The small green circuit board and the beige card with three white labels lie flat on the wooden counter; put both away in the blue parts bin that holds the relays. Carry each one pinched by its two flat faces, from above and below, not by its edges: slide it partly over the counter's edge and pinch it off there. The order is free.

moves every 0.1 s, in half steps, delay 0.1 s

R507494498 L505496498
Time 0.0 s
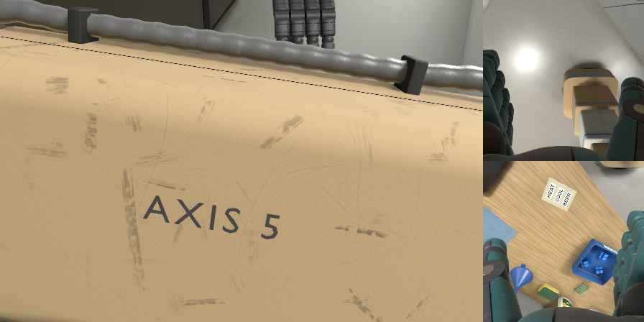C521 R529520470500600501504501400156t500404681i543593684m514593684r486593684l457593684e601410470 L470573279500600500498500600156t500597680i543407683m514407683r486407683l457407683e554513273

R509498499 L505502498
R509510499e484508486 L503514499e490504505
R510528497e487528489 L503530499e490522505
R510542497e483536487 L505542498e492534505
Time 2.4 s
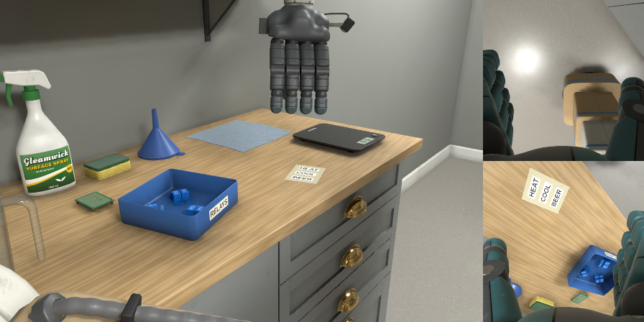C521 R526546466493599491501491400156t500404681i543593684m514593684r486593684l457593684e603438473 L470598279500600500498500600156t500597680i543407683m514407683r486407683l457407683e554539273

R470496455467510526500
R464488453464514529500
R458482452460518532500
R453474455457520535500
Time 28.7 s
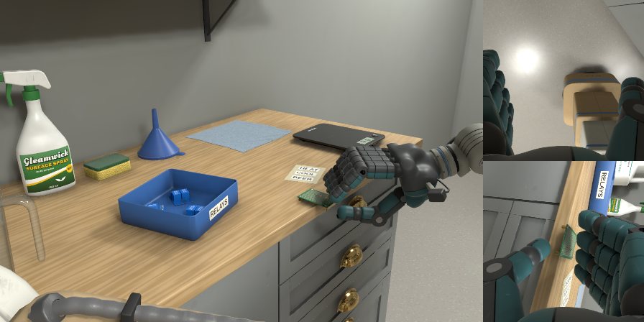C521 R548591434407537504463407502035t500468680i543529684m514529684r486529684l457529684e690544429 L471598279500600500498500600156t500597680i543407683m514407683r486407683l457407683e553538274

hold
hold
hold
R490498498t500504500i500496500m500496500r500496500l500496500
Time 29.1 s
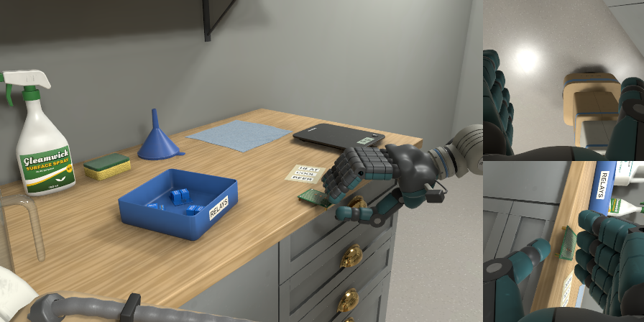C521 R548591434407537504463407502035t500468680i543529684m514529684r486529684l457529684e690545429 L470598279500600500498500600156t500597680i543407683m514407683r486407683l457407683e553538273

R478498496t500505500i500494500m500494500r500494500l500494500
R472500496t500505500
R475500497t500505500i500494500m500494500r500494500l500494500
R486498497t500505500i500494500m500494500r500494500l500494500
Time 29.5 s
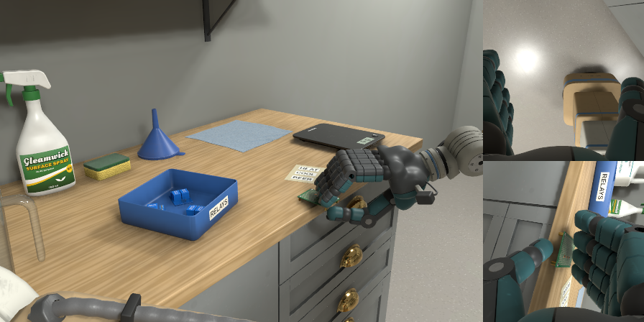C521 R543592434407537504463407502026t500472680i543524684m514524684r486524684l457524684e686549429 L470598279500600500498500600156t500597680i543407683m514407683r486407683l457407683e553538273

Rt500505500i500495500m500495500r500495500l500495500
Rt500505500i500494500m500494500r500494500l500494500
Rt500505500i500495500m500495500r500495500l500495500
Rt500505500i500495500m500495500r500495500l500495500
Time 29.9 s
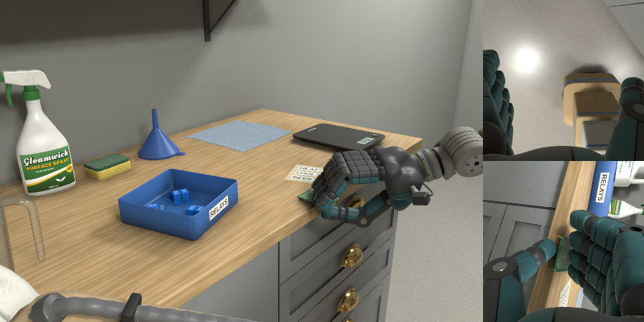C521 R541592434407537504463407502015t500477680i543518684m514518684r486518684l457518684e685550429 L471598279500600500498500600156t500597680i543407683m514407683r486407683l457407683e553538273

Rt500505500i500494500m500494500r500494500l500494500
Rt500505500i500495500m500495500r500495500l500495500
Rt500505500i500494500m500494500r500494500l500499500
Rt500505500i500495500m500495500r500499500
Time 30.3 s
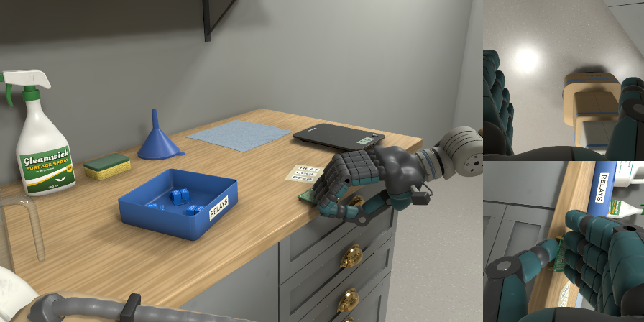C521 R541592434407537504463407502005t500481680i543512684m514512684r486512684l457512684e685550429 L471598279500600500498500600156t500597680i543407683m514407683r486407683l457407683e553538273

Rt500501499i500498499m500498499r500498499l500498499
Rt500504497i500497498m500497498r500497498l500497498
Rt500507497i500496498m500496498r500496498l500496498
Rt500508496i500496498m500496498r500496498l500496498
Rt500507497
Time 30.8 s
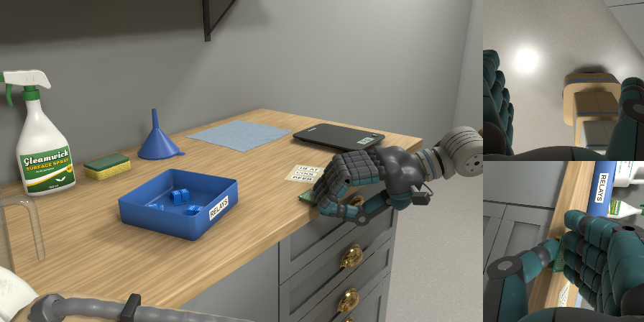C521 R541592434407537504463407502002t500483680i543511683m514511683r486511683l457511684e685550429 L471598279500600500498500600156t500597680i543407683m514407683r486407683l457407683e553538273

hold
hold
R503480499
R498460499
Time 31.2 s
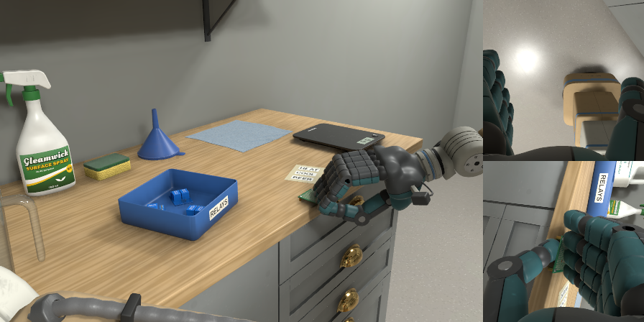C521 R541592434407537504463407502001t500484679i543511683m514511683r486511683l457511683e685550429 L471598279500600500498500600156t500597680i543407683m514407683r486407683l457407683e553538273

R481444499501498496500
R462438499500498494500t500504499m500497499r500497499l500497499
R441440498500494489500
R426452498502492484500
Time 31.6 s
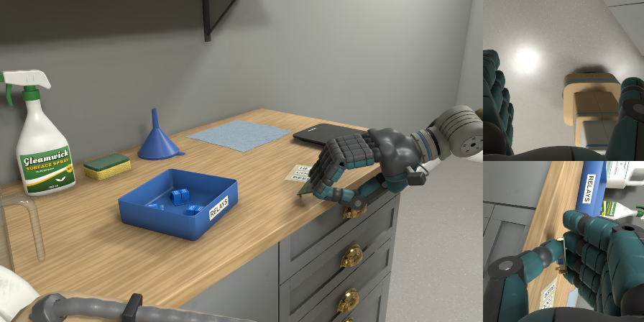C521 R537582433408540503460408501000t500486678i543510683m514510683r486510683l457510683e680548440 L471598279500600500498500600156t500597680i543407683m514407683r486407683l457407683e553538273

R414460496504490478500
R409464492505488476500
R409466492503488474500
R407466491503488474500
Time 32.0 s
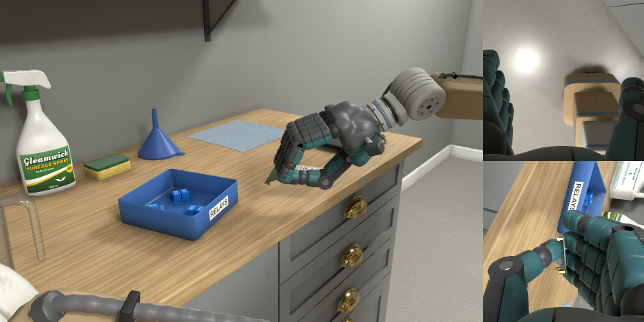C521 R522574433414552499449414497000t500486678i543509683m514509683r486509683l457509683e653548463 L470598279500600500498500600156t500597680i543407683m514407683r486407683l457407683e553538274

R407466491503486474500
R405466491504486472500
R405470493504486472500
R402476489504486472500
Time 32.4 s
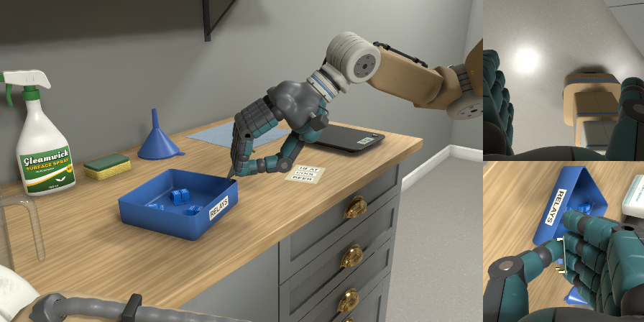C521 R498568432429570493431429488000t500486678i543509683m514509683r486509683l457509683e618548469 L470598279500600500498500600156t500597680i543407683m514407683r486407683l457407683e554538273

R402482489503486474500
R407488487503488474500
R419494489505490476500
R431498491503490480500l500496498
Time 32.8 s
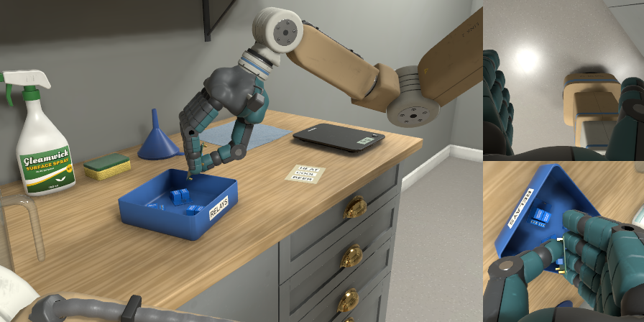C521 R479565431444582489420443480000t500486678i543509683m514509683r486509683l457509683e585547457 L470598279500600500498500600156t500597680i543407683m514407683r486407683l457407683e554539273

R449500494503494486500
R468498495503496492500
R488498498
Rt500502500l500497499
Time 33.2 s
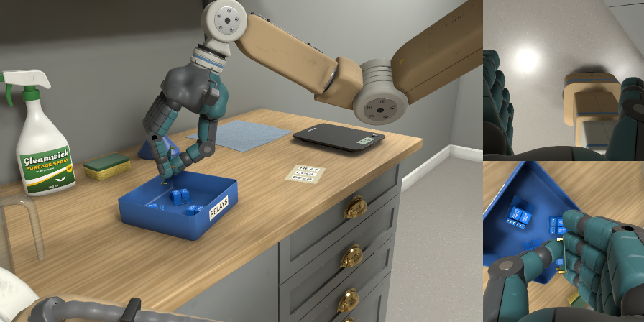C521 R465565430459590486414456474000t500486678i543509683m514509683r486509683l457509683e568542448 L470598279500600500498500600156t500597680i543407683m514407683r486407683l457407683e554539273

Rt500501501i500499500m500499500r500498500
hold
Rt500501500
R501496498t500502499i500498499m500498499l500498499
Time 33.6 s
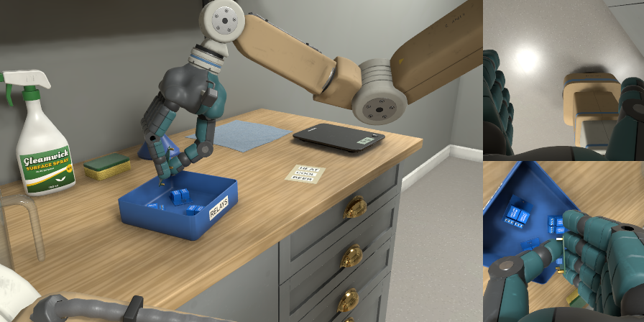C521 R464565430458590487414456473000t500485679i543509683m514509683r486509683l457509683e568542447 L471598279500600500498500600156t500597680i543407683m514407683r486407683l457407683e554539273

R500506500t500503499
R497524501
R497540501
R500546500
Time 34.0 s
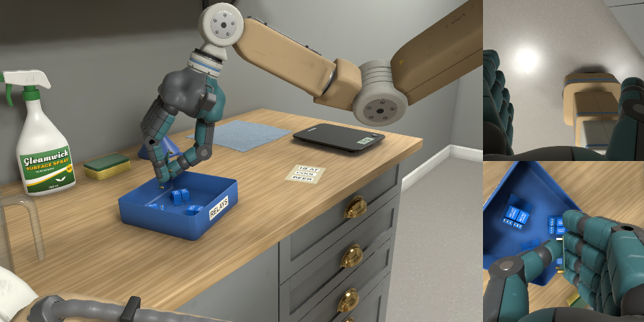C521 R464567430458590487414456474000t500485679i543509683m514509683r486509683l457509683e568543447 L470598279500600500498500600156t500597680i543407683m514407683r486407683l457407683e554539273

R503542499
R505532498
R509522499
R513518500
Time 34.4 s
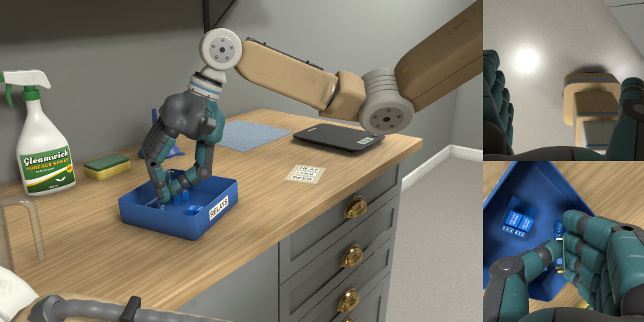C521 R463578431458590487414456474000t500485679i543509683m514509683r486509683l457509683e570546445 L470598279500600500498500600156t500597680i543407683m514407683r486407683l457407683e554539273

R512514502
Rt500504498i500497499m500497499r500497499l500497499
Rt500506498
R503502499
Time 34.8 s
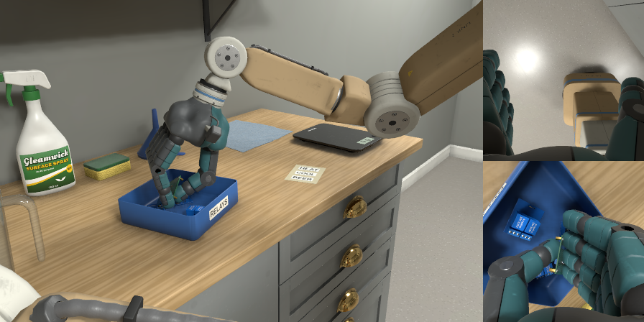C521 R465580431457589487415455473000t500484680i543509683m514509683r486509683l457509683e572548445 L471598279500600500498500600156t500597680i543407683m514407683r486407683l457407683e554539273

hold
R504502500t500503499i500498500m500499500r500499500l500498500
R508502501t500499500i500501500m500501500r500501500l500501500
R510502502
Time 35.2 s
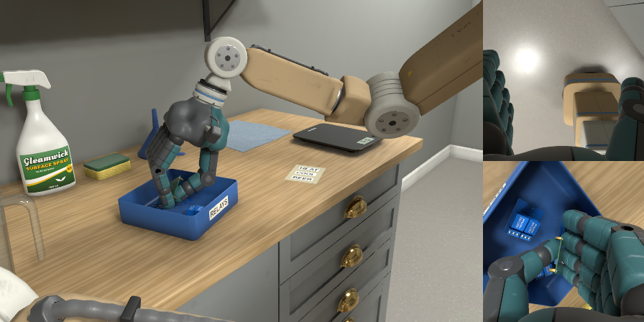C521 R465580431457589487415455473000t500484680i543509683m514509683r486509683l457509683e572548445 L470598279500600500498500600156t500597680i543407683m514407683r486407683l457407683e554539273

R510500502t500498500i500502500m500502500r500502500l500502500
R508498501t500498500i500502500m500502500r500502500l500502500
R508496501t500498500i500503500m500503500r500503500l500503500
R513494500t500491500i500510500m500511500r500509500l500509500
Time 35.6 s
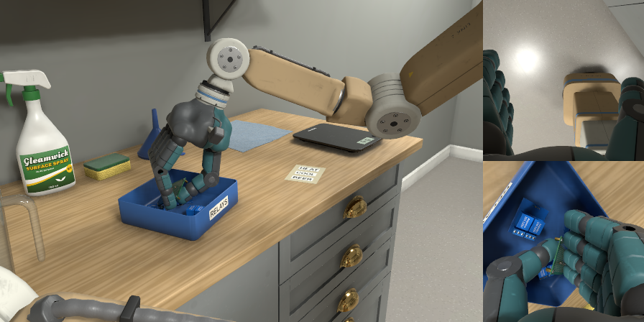C521 R466581432458590487414456474004t500482680i543512683m514512683r486512683l457512683e574548445 L470598279500600500498500600156t500597680i543407683m514407683r486407683l457407683e554539273

R518492502t500485500i500515500m500515500r500515500l500515500
R521490506i500514500m500514500r500514500l500514500
R521488506t500490500
R519486505t500496500
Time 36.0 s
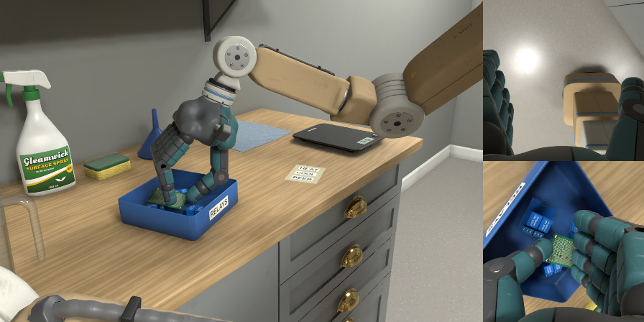C521 R469580433458590487414456474029t500470680i543525683m514525683r486525683l457525683e576549448 L470598279500600500498500600156t500597680i543407683m514407683r486407683l457407683e554539273

R518480502t500499500i500502500m500502500r500502500l500502500
R516464504
R517444506501502498500
R525440518499508497500
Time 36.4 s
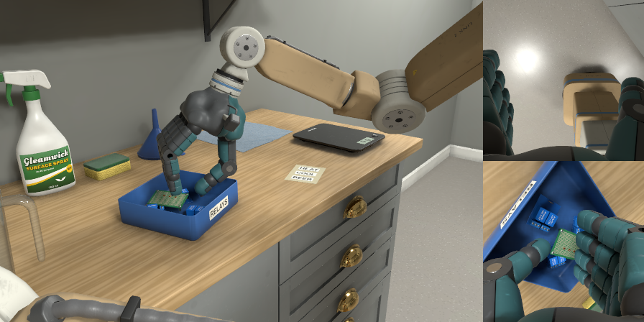C521 R473575434458590487414456474034t500468680i543528683m514528683r486528683l457528683e578548451 L470598279500600500498500600156t500597680i543407683m514407683r486407683l457407683e554539273

R542454541500518496500
R558478562500528494500
R569502574500534494500
R570516577498536493500
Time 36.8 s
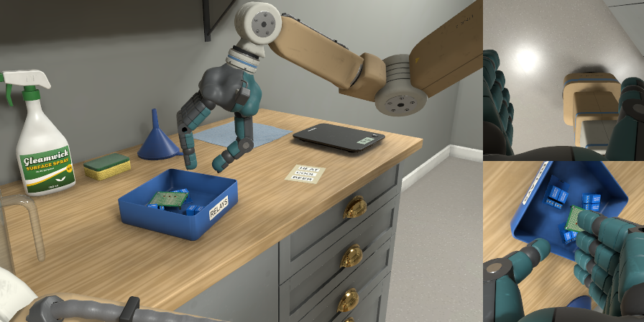C521 R483568444459591494410459488034t500468680i543528683m514528683r486528683l457528683e583542461 L470598279500600500498500600156t500597680i543407683m514407683r486407683l457407683e554539273

R570522577498538493500
R568520576498536493500
R570522577501536492500
R570520577501536492500
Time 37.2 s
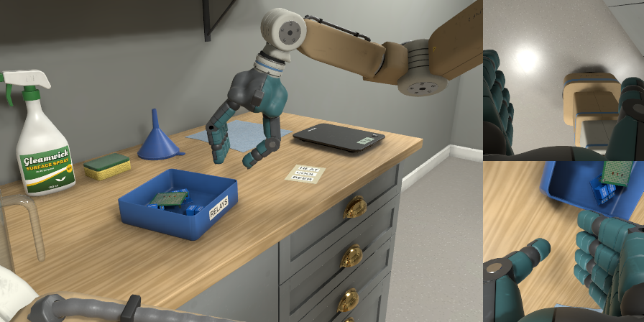C521 R498573461463593503408463514034t500468680i543528683m514528683r486528683l457528683e599535474 L470598279500600500498500600156t500597680i543407683m514407683r486407683l457407683e554539273

R570520577498538493500
R568520576498536493500
R567520574501534492500
R558516562500530494500
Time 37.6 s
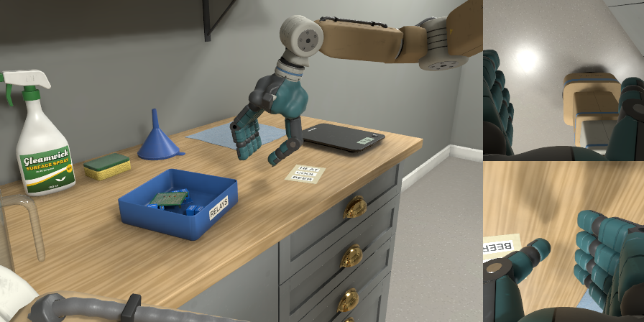C521 R512579477470595511413468539034t500468680i543528683m514528683r486528683l457528683e612524484 L471598279500600500498500600156t500597680i543407683m514407683r486407683l457407683e554538273

R543510546500522496500
R528504527501512496500
hold
hold
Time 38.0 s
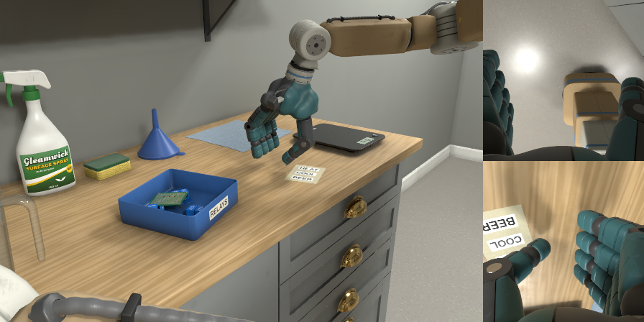C521 R520582486475596515419471551034t500468680i543528683m514528683r486528683l457528683e619517488 L470598279500600500498500600156t500597680i543407683m514407683r486407683l457407683e554538273

R503494499500500500500
hold
hold
R504500495
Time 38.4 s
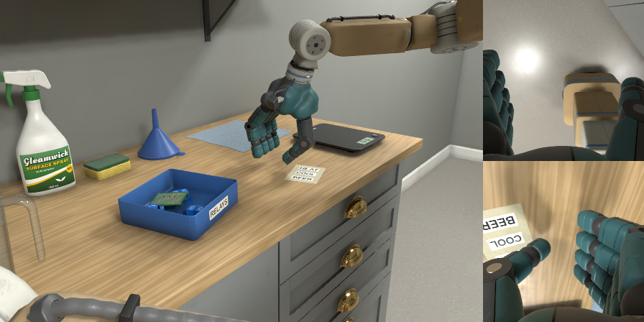C521 R520582486475596515419471551034t500468680i543528683m514528683r486528683l457528683e619516488 L470598279500600500498500600156t500597680i543407683m514407683r486407683l457407683e554538273

R502510490500496500500
R500516487
R501512492
R503504497
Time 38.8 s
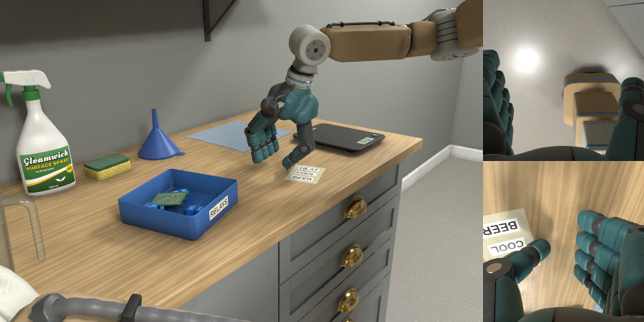C521 R519585485475596514418471549034t500468680i543528683m514528683r486528683l457528683e619520486 L470598279500600500498500600156t500597680i543407683m514407683r486407683l457407683e554538273

R505500498
R508500496
R510500495
R513500494
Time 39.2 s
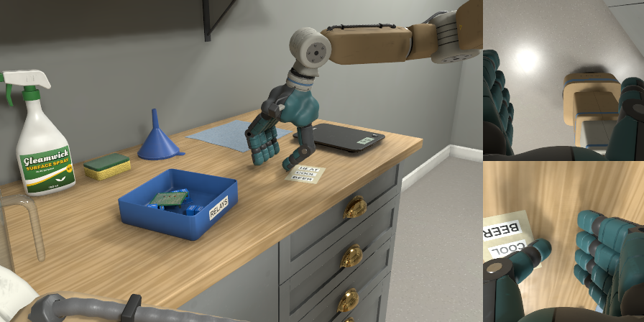C521 R520586484475596515418471549033t500470680i543528683m514528683r486528683l457528683e619521486 L470598279500600500498500600156t500597680i543407683m514407683r486407683l457407683e554538273

R513498494
R516498491
R521498489t500497501
R528498487
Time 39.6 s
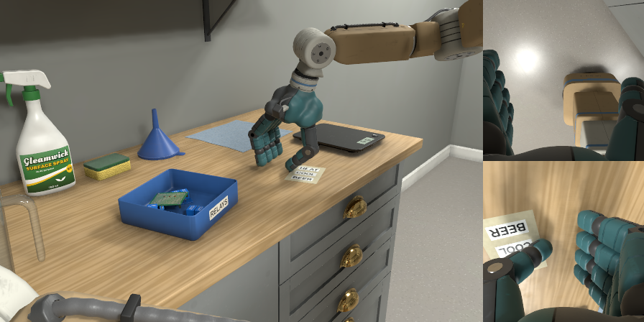C521 R522586483475596515418471549032t500471680i543528683m514528683r486528683l457528683e621520487 L470598279500600500498500600156t500597680i543407683m514407683r486407683l457407683e554538273

R534498483t500496501
R539498480
R540498478t500495501
R540498478
